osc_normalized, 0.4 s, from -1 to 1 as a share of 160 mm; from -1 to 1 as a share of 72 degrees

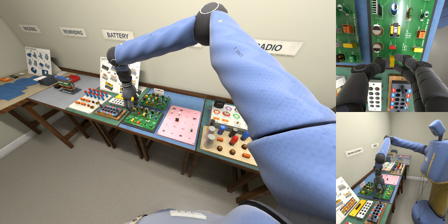R 777 158 892, -1 0 -100, -89 45 1, 8, tips 0 -16 177, 15 15 179, -15 15 179. Base. Head -7 43. Camera 140 -11 1424, 72 -9 -69, -12 -99 0

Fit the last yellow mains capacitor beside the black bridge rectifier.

[0.038, 0.056, -0.107, 0.000, 0.000, 0.000, 1.00, 0.000, 0.000, 0.000, 0.000, 0.000, 0.000, 0.000, 0.000, 0.000, 0.000, 0.000, 0.000, 0.000, 0.000]
